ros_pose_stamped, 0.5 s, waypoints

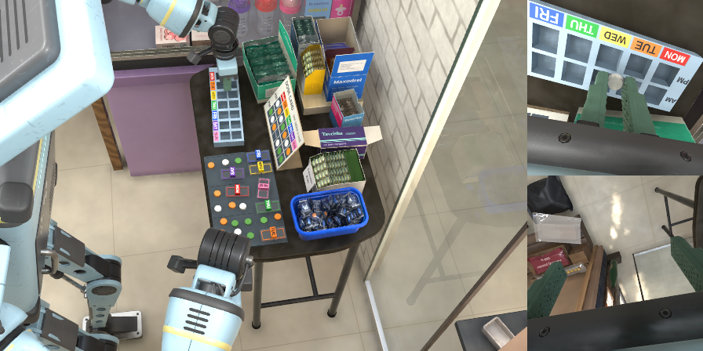R 400 -164 949, 0 0 -100, 0 100 0, 110. L 414 519 757, 0 -1 -100, -11 99 -1, 16. Base. Camera 415 -580 2066, 5 52 -85, 100 -6 2
right_pose: {position: {x: 0.3998, y: -0.1640, z: 0.9494}, orientation: {x: 0.000, y: 1.000, z: 0.000, w: 0.000}}
right_gripper: {position: 0.1100}
left_pose: {position: {x: 0.4143, y: 0.5188, z: 0.7574}, orientation: {x: -0.053, y: 0.999, z: -0.003, w: 0.002}}
left_gripper: {position: 0.0162}
base: {forward: 0.0000, left: 0.0000, turn_left: 0.000}

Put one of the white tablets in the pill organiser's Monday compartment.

right_pose: {position: {x: 0.3998, y: -0.1639, z: 0.9494}, orientation: {x: 0.000, y: 1.000, z: 0.000, w: 0.000}}
left_pose: {position: {x: 0.4219, y: 0.5672, z: 0.7514}, orientation: {x: -0.053, y: 0.999, z: -0.001, w: 0.003}}
left_gripper: {position: 0.0143}
base: {forward: -0.0001, left: 0.0001, turn_left: 0.000}
